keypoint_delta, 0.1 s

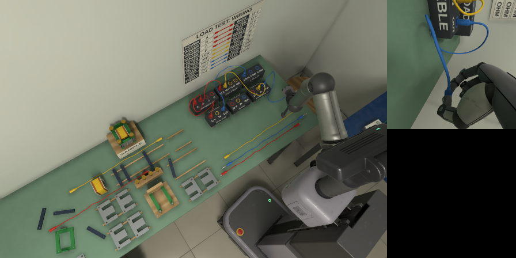R 539 1268 759, 56 75 35, -48 -6 88, 2, tips 15 28 90, 17 48 91, 5 37 53, -8 36 48. Base. Camera 1329, 1 92 40, 100 -1 0

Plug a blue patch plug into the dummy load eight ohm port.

R499452520464526488471524482t500508497i500492496m500500500r500499501
